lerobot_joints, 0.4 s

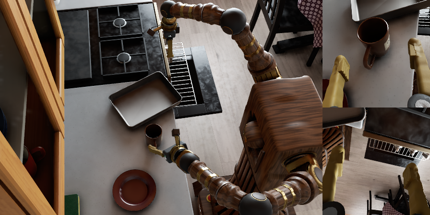R joints 152 5 -42 90 17 -66 -47, 411 -488 1071, 0 1 -100, 0 -100 -1, 100. L joints 127 26 50 109 -39 -7 -25, 497 -31 1020, 31 -76 -57, -92 -39 2, 100. Torso joints 339. Camera 615 692 2330, -8 -56 -83, -99 14 0
{"right_j1.pos": 152.3, "right_j2.pos": 5.2, "right_j3.pos": -42.2, "right_j4.pos": 90.0, "right_j5.pos": 17.0, "right_j6.pos": -66.1, "right_j7.pos": -47.2, "right_grip.pos": 100, "left_j1.pos": 127.1, "left_j2.pos": 25.9, "left_j3.pos": 50.2, "left_j4.pos": 108.8, "left_j5.pos": -39.0, "left_j6.pos": -7.0, "left_j7.pos": -24.6, "left_grip.pos": 100, "t1.pos": 338.6}

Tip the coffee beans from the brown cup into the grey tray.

{"right_j1.pos": 152.3, "right_j2.pos": 5.2, "right_j3.pos": -42.2, "right_j4.pos": 90.0, "right_j5.pos": 16.9, "right_j6.pos": -66.1, "right_j7.pos": -47.2, "right_grip.pos": 100, "left_j1.pos": 123.3, "left_j2.pos": 27.8, "left_j3.pos": 52.3, "left_j4.pos": 108.3, "left_j5.pos": -40.7, "left_j6.pos": -6.8, "left_j7.pos": -27.9, "left_grip.pos": 100, "t1.pos": 338.7}
